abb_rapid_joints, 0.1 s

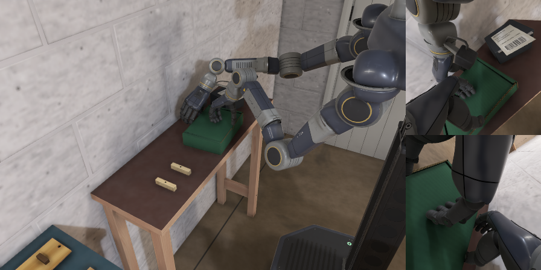R joints 11 63 -56 42 76 -59 -75, 671 -43 51, 31 -4 -95, 12 99 0, 56, tips 16 11 125, 21 82 125, 4 82 126, -12 83 122, -27 85 109. L joints -16 39 -23 80 3 -88 23, 527 -44 76, -11 3 -99, -96 27 12, 53, tips 15 -12 125, 21 -80 125, 4 -82 125, -12 -83 122, -28 -85 109. Torso joints 620. Base. Camera 148 944 767, 36 -73 -58, -91 -42 -4
T_ROB_R: MoveAbsJ [11.2,63.0,-56.4,41.8,75.8,-58.8,-74.8], vmax, fine, tool0;
T_ROB_R: g_MoveTo 56.0;
T_ROB_R: Set_thumb [16.4,11.0,124.6];
T_ROB_R: Set_index [21.2,82.0,125.1];
T_ROB_R: Set_middle [4.3,81.8,125.6];
T_ROB_R: Set_ring [-12.3,82.9,121.7];
T_ROB_R: Set_little [-27.4,84.7,109.2];
T_ROB_L: MoveAbsJ [-15.6,39.1,-22.9,80.4,3.4,-88.3,22.7], vmax, fine, tool0;
T_ROB_L: g_MoveTo 53.4;
T_ROB_L: Set_thumb [15.1,-12.2,124.6];
T_ROB_L: Set_index [21.1,-79.6,125.3];
T_ROB_L: Set_middle [4.2,-81.5,124.9];
T_ROB_L: Set_ring [-12.3,-82.6,121.8];
T_ROB_L: Set_little [-27.8,-84.9,109.2];
Set_torso [619.7];
Set_base [0.0,0.0,0.0];

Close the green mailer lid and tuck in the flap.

T_ROB_R: MoveAbsJ [11.1,62.7,-56.3,41.7,75.9,-58.6,-75.0], vmax, fine, tool0;
T_ROB_R: g_MoveTo 55.7;
T_ROB_R: Set_thumb [18.4,11.6,124.7];
T_ROB_R: Set_index [21.4,82.6,125.9];
T_ROB_R: Set_middle [4.3,82.0,125.6];
T_ROB_R: Set_ring [-12.3,83.1,121.7];
T_ROB_R: Set_little [-27.3,84.1,109.3];
T_ROB_L: MoveAbsJ [-15.7,39.2,-22.9,79.9,3.5,-88.1,22.6], vmax, fine, tool0;
T_ROB_L: g_MoveTo 58.8;
T_ROB_L: Set_thumb [15.4,-11.9,124.1];
T_ROB_L: Set_index [21.7,-88.3,125.1];
T_ROB_L: Set_middle [4.2,-82.9,125.5];
T_ROB_L: Set_ring [-12.2,-82.2,121.8];
T_ROB_L: Set_little [-27.7,-85.0,109.3];
Set_base [-0.1,0.1,0.0];
